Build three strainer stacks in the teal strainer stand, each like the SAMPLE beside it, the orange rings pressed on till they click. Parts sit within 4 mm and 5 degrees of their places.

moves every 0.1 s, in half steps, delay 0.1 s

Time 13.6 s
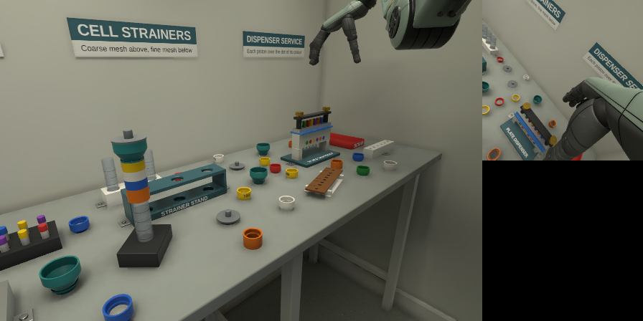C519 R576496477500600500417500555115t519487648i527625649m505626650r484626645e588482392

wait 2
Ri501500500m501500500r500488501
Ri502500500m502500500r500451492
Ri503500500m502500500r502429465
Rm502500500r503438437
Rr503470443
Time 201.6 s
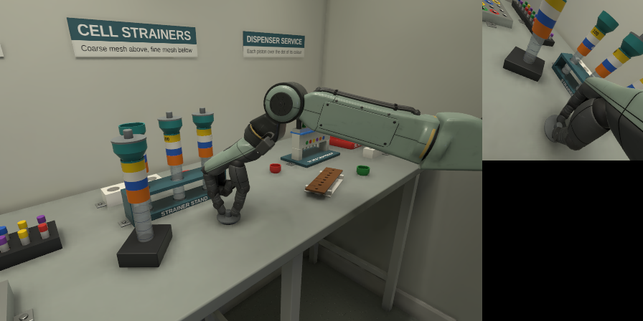C519 R490574381500600500408500538002t519538649i522567651m508552590r487548580e597526337

Rt501515496i502489496
R500498500i502487495m500500496r500500496
R498482499m500500496r500500497
R497460500t502511497i502489496m500500496r500500497
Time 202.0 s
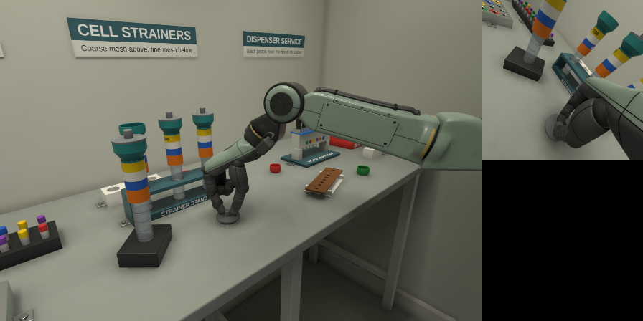C519 R490574381500600500408500538000t519541649i522568650m508552585r487548576e597526337

R496434499500502500500t501508498i501493498m500500496r500500497
R494414498500504500500t501506498i501494498m500500496r500501497
R488406499500506500500t501508498i501493498r500501497
R481404498t501509498i501491497m500501497r500501497
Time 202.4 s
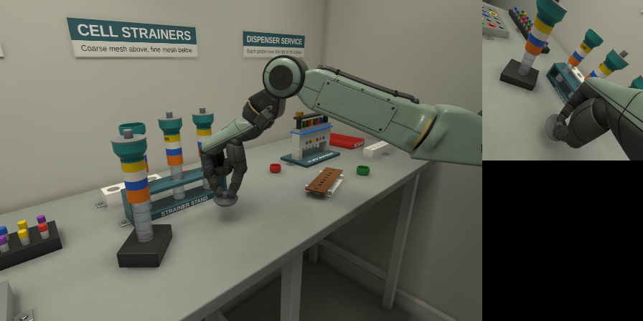C519 R489560380500600500408500539000t519541649i522568650m508552580r487549572e594526338

R474404497498504499500t502510498i502490497r500501498
R470406499t502511497i502488496m500501498r500501498
R462410500t501513496i502487495m500501498r500502498
R453414501t501513496
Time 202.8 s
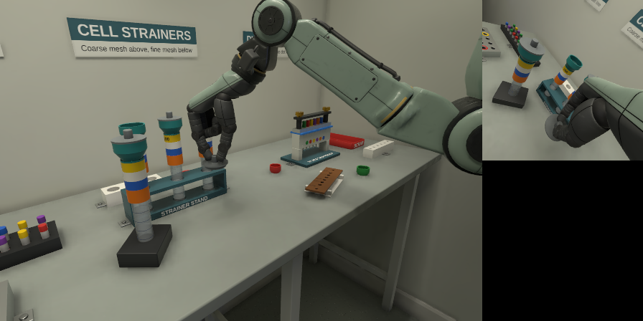C519 R484539380500600500409500542001t519541649i522568650m508553578r487550569e582525343

R445420505t501511497i502489496
R437426509t501507498i501493498
R430432511t501506498i501494498m500500501r500500501
R423442513500498500500
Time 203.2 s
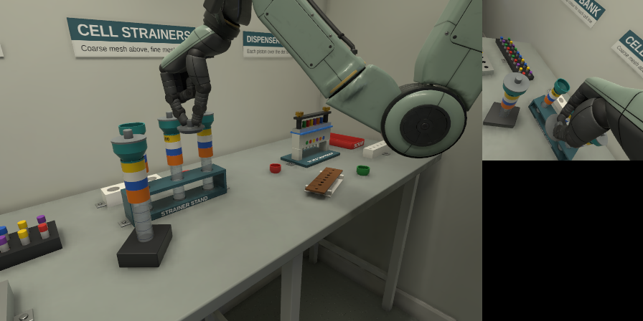C519 R472521381500600500409500542001t519541649i522568650m508554576r487552567e562520350

R417456518500496500500m500499502r500499502
R414470522500494500500i501493498
R416496523t501508498i501491497
R424520522500496503500t502509498i502490497m500501499r500501499
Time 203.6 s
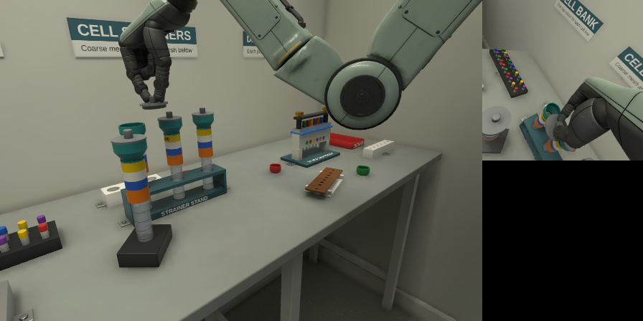C519 R451510385501600500408501539001t519541648i522569650m508553578r487551569e540508357

R453534514t502511497i502489496
R481536505502498504500t502512497i502488496m500501498
R496524502t502513496i502486495
Rt502511497i502489497r500500499
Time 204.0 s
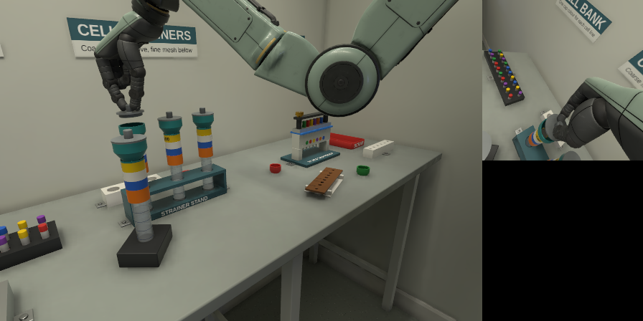C519 R442516388501600500407501538001t519541649i522568650m508554577r487552568e539507357

Rt501507498i501492498
Rt501506498i501494498m500500501r500499500
R500502500t501506499m500499502r500499501
R501508498r500499502
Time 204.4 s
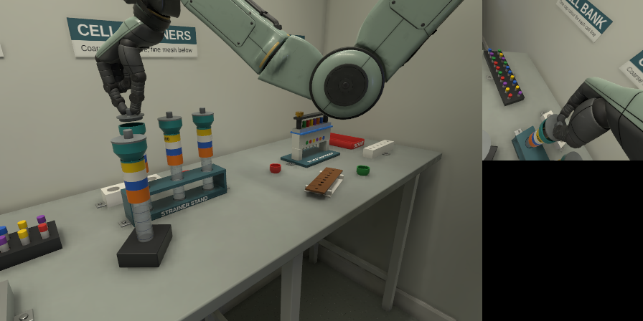C519 R442517388500600500407500538001t519541649i522568650m508554576r487551568e540508357

R501514498
R500514500
R500512500
R500512500
